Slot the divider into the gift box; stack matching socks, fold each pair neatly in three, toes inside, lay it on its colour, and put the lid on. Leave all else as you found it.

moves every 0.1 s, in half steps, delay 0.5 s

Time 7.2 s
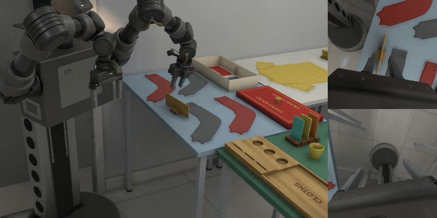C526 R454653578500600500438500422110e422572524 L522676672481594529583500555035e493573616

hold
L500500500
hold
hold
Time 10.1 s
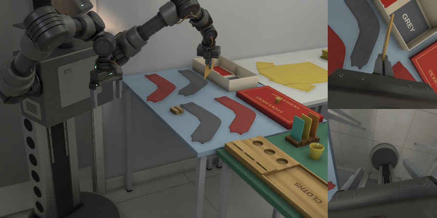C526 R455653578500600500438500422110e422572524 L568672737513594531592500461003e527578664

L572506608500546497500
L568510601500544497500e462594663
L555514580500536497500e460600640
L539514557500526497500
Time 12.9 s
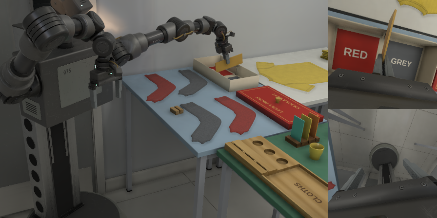C526 R454653578500600500438500422110e422572524 L600685790532593515543500410004e523623737

L496558504
L496556504
hold
hold
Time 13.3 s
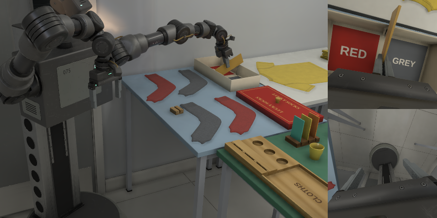C526 R454652578500600500438500422110e422572524 L600690790532593516543501410004e524627736

hold
hold
L497516503
L499504501499498501514
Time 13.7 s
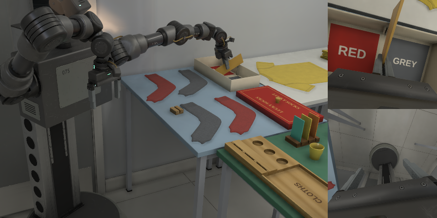C526 R453653577500600500438501422110e422572524 L600692790532593516543501410004e524628736

L499500501
L499500501499500501500
hold
L500498500501500499500
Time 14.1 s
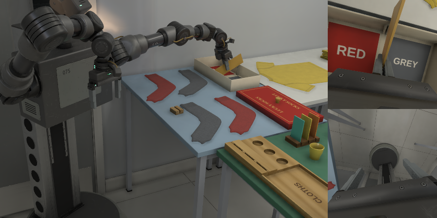C526 R454653577500600500438500422110e422572524 L600693790532594516543500410003e524629736

L510492502508500488500
L520482506512500472500
L522472509517500463500
L521468511519500461500
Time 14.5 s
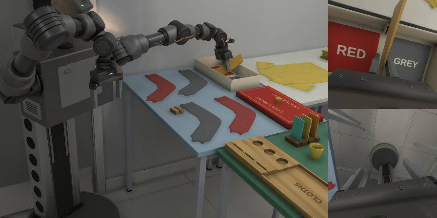C526 R455653578500600500438500422110e422572524 L600694790531594515544500410017e524627736

L519468512519500461500
L519472512519500464500
L514482509512500475500
hold
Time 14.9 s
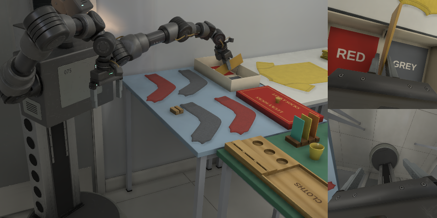C526 R455652578500600500438500422110e422572524 L602692791541589520543500410017e525622734

hold
L500500500500500500483
hold
hold
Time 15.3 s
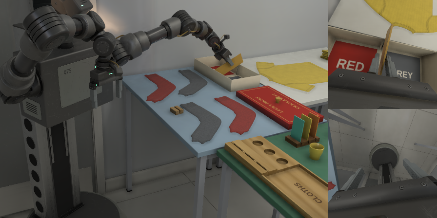C526 R455652578500600500438500422110e422572524 L606686793562573530543500410017e529613726

hold
hold
hold
L499488499498500504500
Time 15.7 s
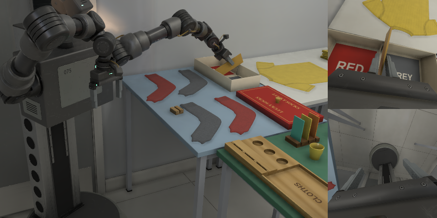C526 R455652578500600500438500422110e422572524 L606686794563571530543500410015e529612725

L499478499495500510500
L497470497491500519500
L492472497488500525500
L490474495486500526500
L487476495486500529500
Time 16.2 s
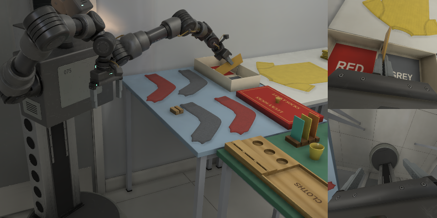C526 R455653578500600500438500422110e422572524 L606686794563571530543500410003e529612725

L483476494486500529500
L480476494489498526500
L485484495492498515500
hold
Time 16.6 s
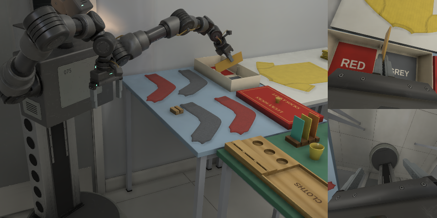C526 R455653578500600500438500422110e422572524 L606681793553581526543500410003e527612728

hold
hold
hold
L500506500
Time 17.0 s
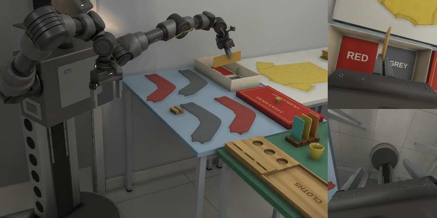C526 R455652578500600500438500422110e422572524 L603676792538591519544500410003e523619736

L500512500
L499520499
L499520499
L496518498499500501500
L494512497498500504500
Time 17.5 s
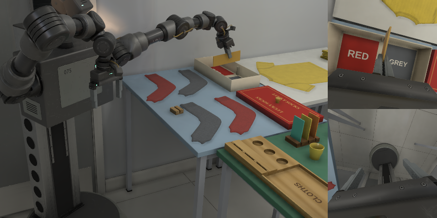C526 R455653578500600500438500422110e422572524 L602676792537591518544500410003e522620737

L496512498497500506500
L499510499497500506500
L501512501498500507500
L501512501498500507500
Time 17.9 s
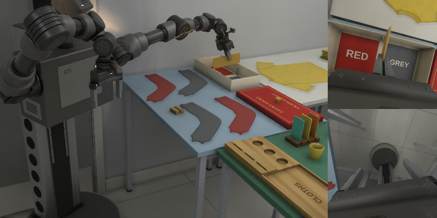C526 R455653578500600500438500422110e422572524 L602679792537591518544500410003e523621737

L500514500497500506500
L500518500
L501524501
L501532501
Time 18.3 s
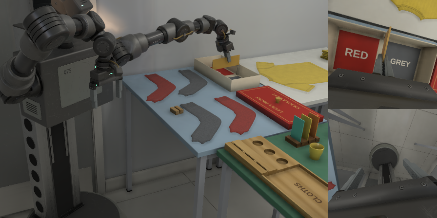C526 R455653578500600500438500422110e422572524 L602682791534593516544500410003e523624737

L501536501
L500540500
L500538500
L500532500
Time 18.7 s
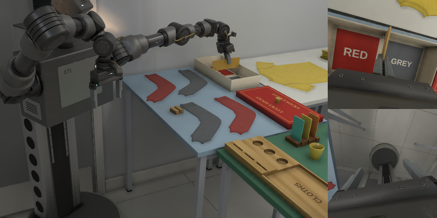C526 R455653578500600500438500422110e422572524 L602685791531594515544500410003e524629737

L499524499
L497516497
L499508499
L499504499
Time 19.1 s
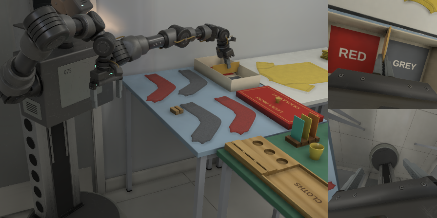C526 R455653578500600500438500422110e422572524 L602693792531594515544500410003e524632736

hold
hold
hold
L499504501500500500522
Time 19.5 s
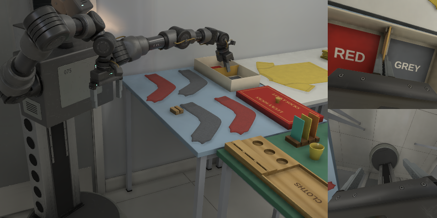C526 R455653578500600500438500422110e422572524 L602697791531594515544500410003e525633736

hold
hold
hold
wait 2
L503484500
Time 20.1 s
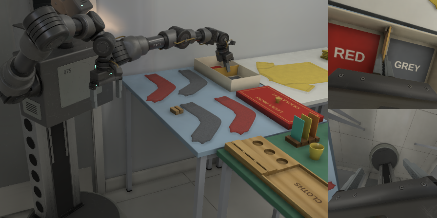C526 R455653578500600500438500422110e422572524 L602697791531594515544500410003e525633736

L503460500
L502436496e497454497
L498420489e498422491
L491410484e495406488
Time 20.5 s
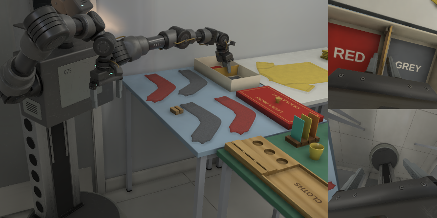C526 R455653578500600500438500422110e422572524 L602698792531594515544500410025e525633736

L484420471e494392476
L474438448e498374453
L463454431e502368428
L451466409
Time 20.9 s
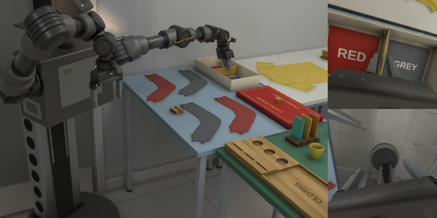C526 R455653578500600500438500422110e422572524 L602691792531594515544500410025e525630736

L441482389
L437494376
L436500371
L437502373
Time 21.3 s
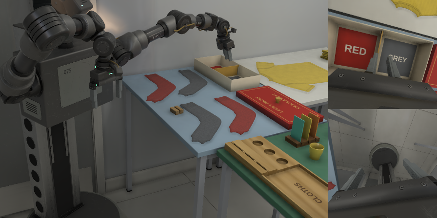C526 R455653578500600500438500422110e422572524 L600677786531594515544500410025e524609731

L436502374e483438390
L437500373
L436500371
L436500371
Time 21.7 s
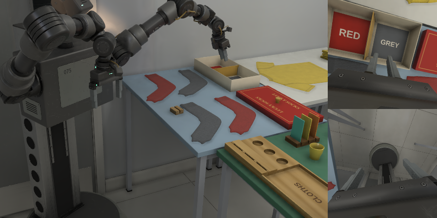C526 R455653578500600500438500422110e422572525 L590672766532594516544500410025e524586710

L436502371e466464395
L438500370e459466396
L437500373e453472396
L437498373e451480393
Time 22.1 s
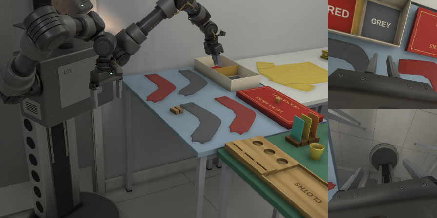C526 R455653578500600500438500422110e422572525 L578671742532594516544500410025e522573688

L437500373e445486390
L439498374e438492388
L437500373e428498387
L440498379e421504391
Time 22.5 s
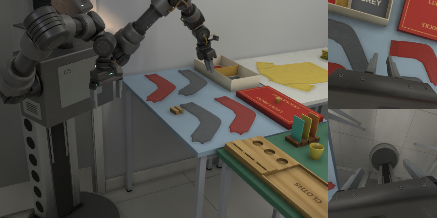C526 R455653578500600500438500422110e422572525 L566671717531594515544500410025e515565667

L443498382e415508396
L452498403e424504426
L465498426e438496459
L480500461e462492489
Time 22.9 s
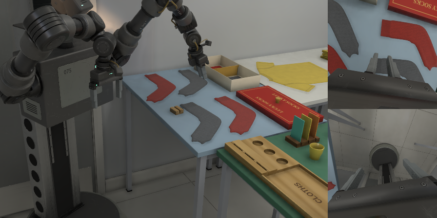C526 R455653578500600500438500422110e422572524 L554671693531594515544500410025e505562645

L494500484e484494501
hold
hold
hold
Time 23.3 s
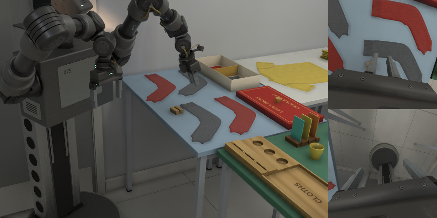C526 R455653578500600500438500422110e422572525 L542670670531594516544500410025e489563625

R500498500
R500492500e500492500 L499492501e500492500
R500478500e500478500 L499478501e500478500
R500464500e501464499 L500464500e501464499
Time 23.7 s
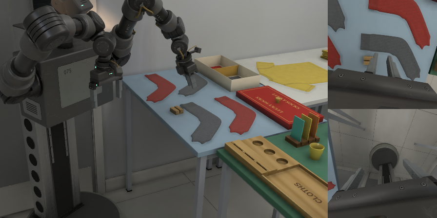C526 R455652578500600500438500422110e422572524 L540670665531594515544500410025e484562624

R499452501e500454500 L500452500e499454501
R499442501e494448503 L500442500e491448502
R500444500e496448501 L500444500e493450501
R500448500e497450500 L499448501e496452498
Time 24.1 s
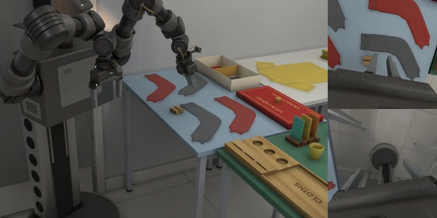C526 R455652578500600500438500422110e422571525 L540669665531594515544500410025e484562624

R500454500e500454500 L500452500e500454500
R500454500e500454500 L501452499e499452501
R500454500e500454500 L500454500e500454500
R500454500e500454500 L499454501e500454500
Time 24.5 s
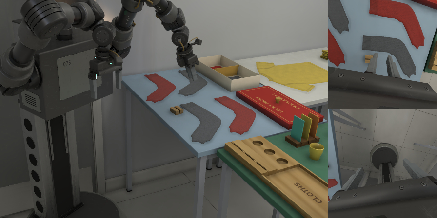C526 R455642578500600500438500422110e421563525 L540660665531594515544500410025e483554624

R500454500e500454500 L499456501e501454499
R500456500e501456499 L500456500e503454500
R500454500e500454500 L500454500e500454500
R500456500e500456500 L500456500e501454499
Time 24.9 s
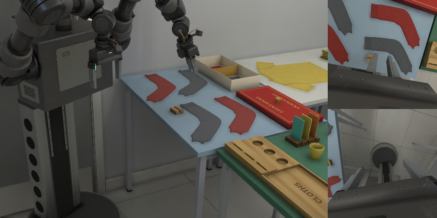C526 R455632578500600500438500422110e421554525 L540650665531594515544500410025e482544624

R499456501e500456500 L500456500e501456499
R499460501e504458499 L500460500e506456500
R500470500e507464499 L500470500e513462499
Le510478499
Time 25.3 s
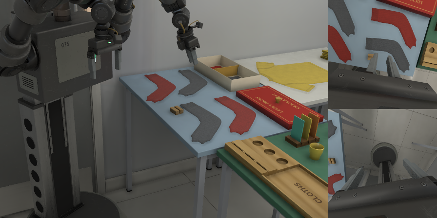C526 R455623578500600500438500422110e421545525 L540641665531594515544500410025e482535624

L500496500
hold
hold
hold
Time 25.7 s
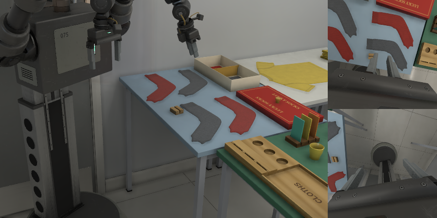C526 R454615578500600500438500422110e421536525 L540633665531594515544500410025e483527624

hold
Le500494506
Le499482525
Le498472542
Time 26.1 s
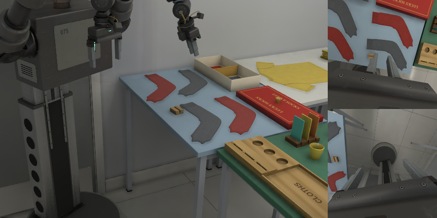C526 R455614578500600500438500422110e422534524 L540632665530594515544500410025e484524624

Le498470551
hold
Le499490520
hold
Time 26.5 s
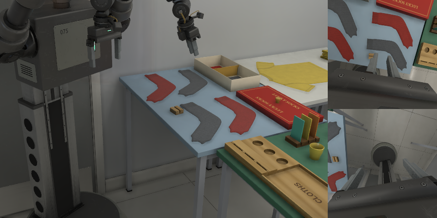C526 R455614578500600500438500422110e422533524 L540632665531594515544500410025e484524624

hold
hold
hold
B500500499
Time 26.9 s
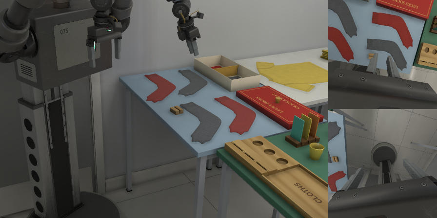C526 R455614578500600500438500422110e422533524 L540632665531594515544500410025e484519632

B500500491
B500500476
L499500496 B500500459
R496500496 L497498494 B500500446
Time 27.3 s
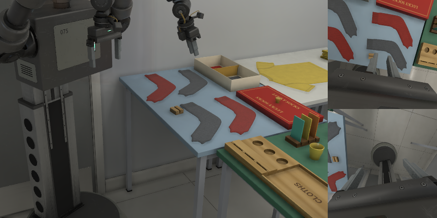C526 R455614578500600500438500422110e422533524 L540632665531594515544500410025e484518633

L497498494 B500500437
B500500431
L499498499 B500500430
B500500430
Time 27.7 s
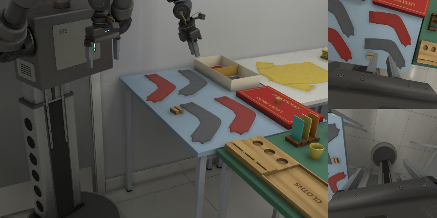C526 R452614576500600500434500425110e419533524 L542632659531594513540500408025e484518630

B500500438
B500500447
L501500501 B500500460
B500500476
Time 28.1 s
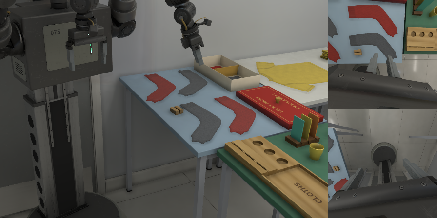C526 R440614566500600500421500439110e399533522 L543632631533594508522500402025e481519615

L504502504 B501500491
L504502507 B508500499
B520500502
R504500496 B534500501
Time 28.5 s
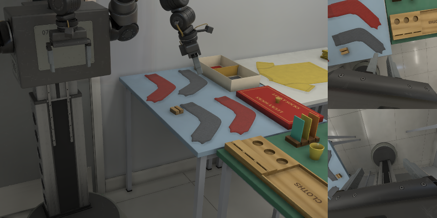C526 R427614560500600500412500453110e378533524 L540632605534594502504500400025e476519600

B545500500
B554500500
L502502493 B560500500
B564500500
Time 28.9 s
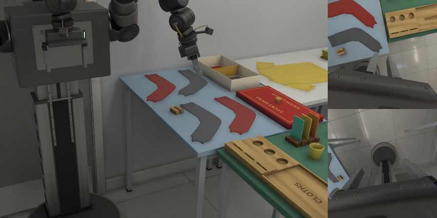C526 R426614559500600500410500456110e373533524 L540632601534594500502500400025e475519595

B565500500
B562500500
B559500500
B551500500
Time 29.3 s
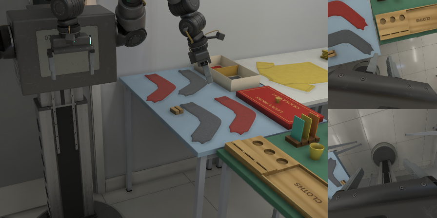C526 R435614540500600500410500456110e381533508 L550632582534594501502500400025e483519580

B542500500
R497498506 B530500499
B517500500
B506500502
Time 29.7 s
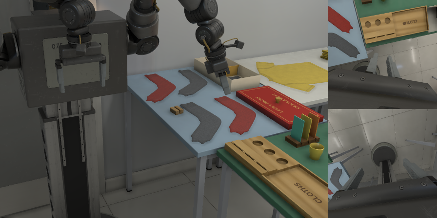C526 R447614515500600500410500456110e393533484 L562632557534594501502500400025e495519555

B500500512
B499500528
L501500504 B500500545
B500500558
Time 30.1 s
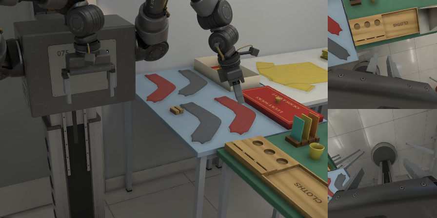C526 R455614500500600501410500456110e401533467 L569632542534594501502500400025e503519539

R507502499 B500500566
R503500503 L501500504 B500500570
B500500570
B500500566
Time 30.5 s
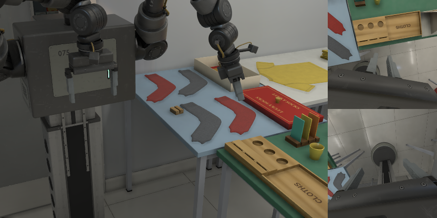C526 R458614502500600500413500451110e406533465 L570632550534594502507500400025e505519540

B500500557
B500500546
L500500494 B500500531
R497500497 B500500515
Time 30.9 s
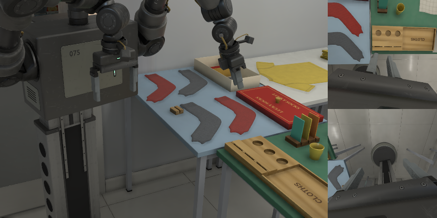C526 R473614509500600500424500435110e427533463 L573632579533594509526500404025e511518555

L499498496
hold
hold
hold
